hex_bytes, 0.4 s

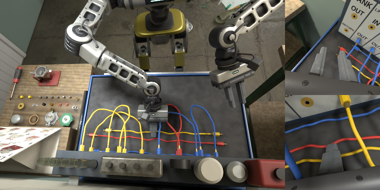R -44 727 127, -4 75 -67, -100 0 5, 0. L 232 568 194, 28 67 -69, -93 0 -38, 25. Base. Camera 748, -11 92 38, 99 12 0

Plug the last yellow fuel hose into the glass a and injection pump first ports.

7257FD79C7FF7E27FDFFF78E74D7CE9447FF6D8C6E800800800
